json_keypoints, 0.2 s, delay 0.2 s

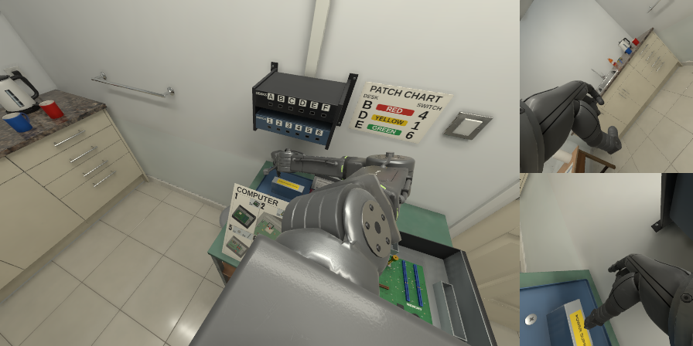R 340 -644 179, 8 -25 -96, 66 -71 24, 61, tips 12 -10 103, 13 89 104, 5 37 62, -8 34 55, -18 33 50. L 533 299 377, 41 8 -91, -91 15 -40, 28, tips 13 -11 91, 13 -67 92, 5 -36 62, -8 -34 55, -18 -33 50. Base. Head -60 46. Camera 96 -73 772, 34 -60 -72, -87 -50 0
{"right": {"points": [330.4, -614.2, 294.7, 313.4, -615.9, 169.3, 366.9, -672.9, 188.7], "thumb": [12.2, -10.2, 103.2], "index": [13.0, 89.2, 103.8], "middle": [4.9, 36.8, 62.1], "ring": [-8.5, 33.6, 55.3], "little": [-18.3, 32.7, 50.1]}, "left": {"points": [483.5, 289.6, 485.7, 511.2, 302.9, 367.3, 554.6, 295.7, 386.3], "thumb": [13.3, -11.1, 91.0], "index": [12.9, -67.2, 91.8], "middle": [5.4, -36.2, 62.4], "ring": [-8.3, -34.1, 55.2], "little": [-18.0, -32.5, 50.3]}, "base": [0.0, 0.0, 0.000], "head": [-1.051, 0.799]}

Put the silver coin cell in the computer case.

{"right": {"points": [328.3, -614.1, 295.4, 311.7, -615.8, 169.9, 365.1, -672.6, 189.4], "thumb": [12.2, -10.5, 103.8], "index": [13.0, 88.5, 103.9], "middle": [4.9, 36.8, 62.0], "ring": [-8.6, 34.0, 55.1], "little": [-18.1, 32.6, 50.2]}, "left": {"points": [481.3, 289.6, 486.6, 508.9, 303.1, 368.1, 552.8, 295.8, 387.4], "thumb": [12.5, -10.5, 91.1], "index": [12.7, -67.3, 91.8], "middle": [5.4, -36.2, 62.5], "little": [-17.8, -32.5, 50.4]}, "base": [38.5, -10.2, 0.082], "head": [-1.049, 0.799]}
